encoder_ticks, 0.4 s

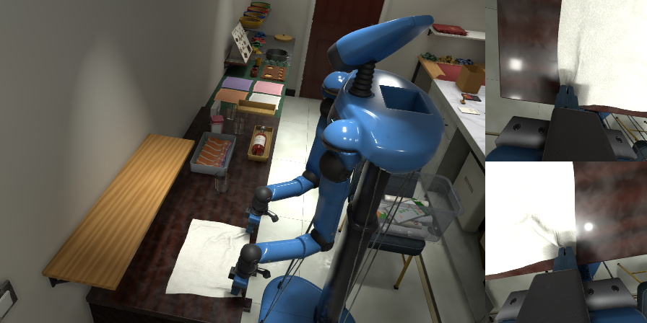R joints -49 0 105 -8 -98 48, 356 52 27, 19 0 -98, -1 -100 0, 2. L joints 36 -10 115 6 -96 -35, 355 385 26, 19 0 -98, 0 -100 0, 2. Torso joints 789. Base. Camera 257 1257 1247, 11 -81 -57, -98 -18 7
1493,2052,3237,1954,937,2589,2,2457,1930,3360,2118,956,1650,2,789,0,0,2048

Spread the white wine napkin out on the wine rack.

1498,2046,3231,1955,950,2586,40,2462,1931,3347,2119,968,1643,40,789,0,0,2048
